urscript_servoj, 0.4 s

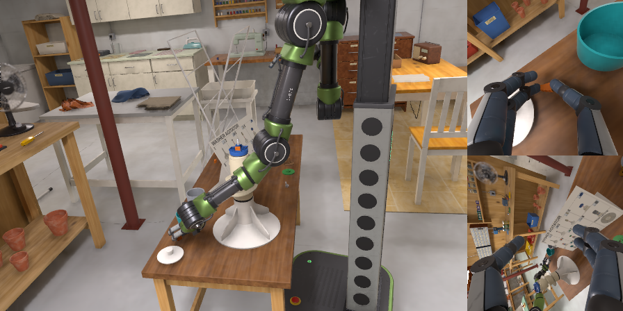R joints 75 -10 139 103 -99 118, 352 -376 497, 77 29 -56, -42 -43 -80, 78, tips 0 -42 145, 12 51 147, -12 54 147. L joints 35 11 52 46 -77 -10, 538 358 34, 73 -11 -67, -40 -87 -30, 16, tips 0 16 146, 12 -20 146, -12 -13 148. Torso joints 678. Base. Camera -191 1282 852, 41 -82 -41, -91 -40 -10
servoj([1.3084, -0.1825, 2.4225, 1.8032, -1.7268, 2.0538]) # right
rq_move(98) # right
set_thumb([0.000, -0.042, 0.145]) # right
set_index([0.012, 0.051, 0.147]) # right
set_middle([-0.012, 0.054, 0.147]) # right
servoj([0.6076, 0.1845, 0.9020, 0.8027, -1.3433, -0.1711]) # left
rq_move(223) # left
set_thumb([0.000, 0.016, 0.146]) # left
set_index([0.012, -0.020, 0.146]) # left
set_middle([-0.012, -0.013, 0.148]) # left
set_torso([0.678])
set_base([0.000, 0.000, 0.0000])

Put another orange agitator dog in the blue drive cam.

rq_move(96) # right
set_thumb([0.000, -0.042, 0.146]) # right
set_middle([-0.012, 0.055, 0.147]) # right
servoj([0.6255, 0.0472, 1.4005, 0.7824, -1.6390, 0.0849]) # left
rq_move(253) # left
set_thumb([0.000, 0.013, 0.145]) # left
set_index([0.012, -0.021, 0.146]) # left
set_middle([-0.012, -0.007, 0.146]) # left
set_base([0.000, 0.000, -0.0002])
